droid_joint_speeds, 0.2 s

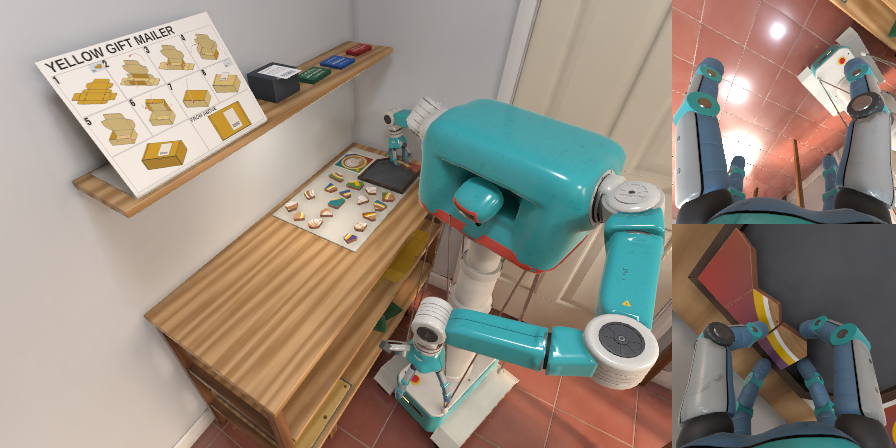R joints -57 24 64 68 60 -91 -20, -289 -624 855, -7 22 -97, 33 -91 -23, 43, tips 0 -28 123, 28 0 123, 0 29 124, -28 0 123. L joints 71 38 -78 92 -101 79 -23, 461 139 952, 0 0 -100, 0 -100 0, 126, tips 0 73 123, 73 0 123, 0 -73 123, -73 0 123. Torso joints 558. Base. Camera 851 364 1797, -45 -60 -66, -77 63 -5

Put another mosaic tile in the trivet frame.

[-0.03, 0.00, 0.02, 0.06, 0.02, -0.04, 0.03, 0.65, 0.000, 0.000, 0.000, 0.000, 0.000, 0.000, 0.000, 0.000, 0.000, 0.000, 0.000, 0.000, 0.00, 0.00, 0.00, 0.00, 0.00, 0.00, 0.00, 0.00, 0.000, 0.000, 0.000, 0.000, 0.000, 0.000, 0.000, 0.000, 0.000, 0.000, 0.000, 0.000, 0.000, 0.000, 0.000, 0.00]
